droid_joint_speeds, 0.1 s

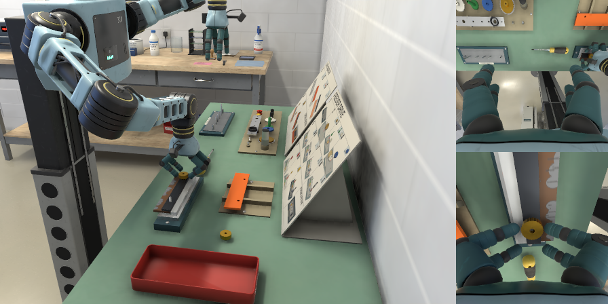R joints 63 38 -98 115 -121 78 87, 342 -92 43, 0 0 -100, -100 7 0, 31, tips 19 -23 109, 19 24 109, -19 23 109, -19 -23 109. L joints 113 59 -91 121 -70 100 -26, 381 200 355, 0 0 -100, 0 -100 0, 112, tips 19 66 131, 19 -66 131, -19 -66 131, -19 66 131. Torso joints 843. Base. Camera 638 -1050 577, -16 90 -41, 98 18 0

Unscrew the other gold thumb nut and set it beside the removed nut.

[-0.26, 0.06, 0.33, -0.04, -0.12, 0.14, 2.02, 0.73, 0.000, 0.000, 0.000, 0.000, 0.000, 0.000, 0.000, 0.000, 0.000, 0.000, 0.000, 0.000, 0.01, 0.00, 0.01, -0.01, 0.01, 0.01, 0.00, 0.00, 0.000, 0.000, 0.000, 0.000, 0.000, 0.000, 0.000, 0.000, 0.000, 0.000, 0.000, 0.000, -0.004, 0.000, 0.000, 0.00]
